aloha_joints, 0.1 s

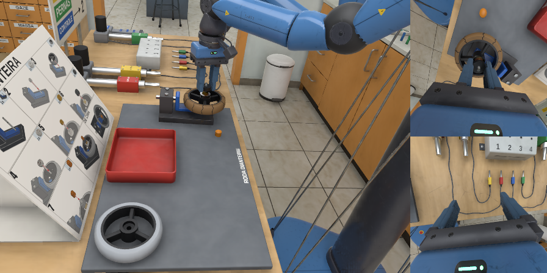R joints 29 1 112 0 -86 142, 474 -430 162, 40 -22 -89, 10 -96 28, 94. L joints -42 36 56 0 -93 -32, 499 -161 118, 0 0 -100, 96 28 0, 27. Torso joints 830. Camera 617 651 532, -13 -80 -59, -99 9 10
[-0.733, 0.635, 0.979, -0.003, -1.616, -0.551, 0.29, 0.499, 0.009, 1.961, 0.000, -1.500, 2.485, 1.00, 0.830]

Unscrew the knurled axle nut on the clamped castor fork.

[-0.733, 0.637, 0.975, -0.002, -1.615, -0.037, 0.00, 0.499, 0.010, 1.960, 0.000, -1.500, 2.485, 1.00, 0.830]
